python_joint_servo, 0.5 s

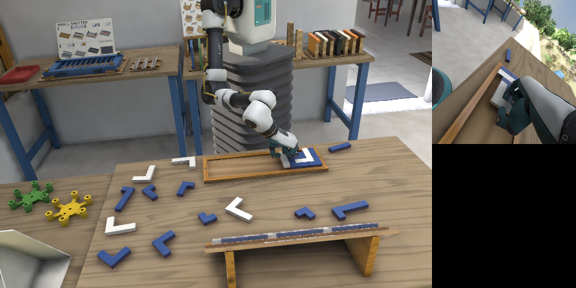R joints 11 16 96 49 -90 -54, 437 -223 847, -6 2 -100, 48 88 -1, 8, tips 18 30 107, 18 62 108, 7 45 63, -10 43 56, -22 42 51. Torso joints 423. Base. Camera 1164 -944 1536, -73 44 -52, 56 83 -8
arm.servo_j([0.198, 0.282, 1.683, 0.853, -1.562, -0.939])
arm.gripper.move(0.008)
arm.move_thumb(0.018, 0.030, 0.107)
arm.move_index(0.018, 0.062, 0.108)
arm.move_middle(0.007, 0.045, 0.063)
arm.move_ring(-0.010, 0.043, 0.056)
arm.move_little(-0.022, 0.042, 0.051)
torso.move(0.423)
base.move(0.000, 0.000, 0.000)

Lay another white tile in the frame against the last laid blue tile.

arm.servo_j([0.204, 0.272, 1.658, 0.843, -1.552, -0.955])
arm.gripper.move(0.000)
arm.move_thumb(0.019, 0.042, 0.101)
arm.move_index(0.020, 0.050, 0.102)
arm.move_ring(-0.011, 0.042, 0.056)
arm.move_little(-0.021, 0.041, 0.051)
